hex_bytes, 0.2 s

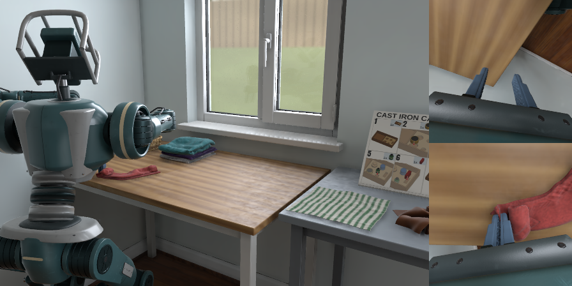R -489 514 1584, -1 100 1, 93 2 -37, 3. L -650 406 1653, -22 97 9, -37 1 -93, 47. Base. Camera 1291, 0 24 97, 100 1 0

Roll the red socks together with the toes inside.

80280C7A88347E5803F7C81980B8037D388C6DD92E800800800
